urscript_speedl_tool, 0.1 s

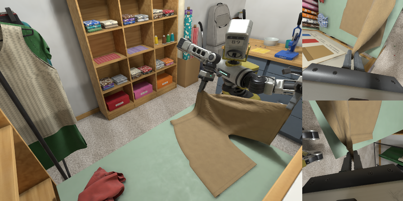R 277 580 915, -35 90 -27, -71 -45 -54, 8. L 556 468 567, -51 78 -37, 62 63 47, 9. Base. Camera 1523, -4 57 82, 100 7 0

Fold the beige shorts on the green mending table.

speedl(in_tool([-0.007, 0.048, 0.042, 0.17, -0.01, 0.04]), a=5) # right
rq_move(242) # right
speedl(in_tool([0.010, -0.084, 0.104, 0.43, 0.03, 0.02]), a=5) # left
rq_move(243) # left
set_base([0.000, 0.000, 0.00])
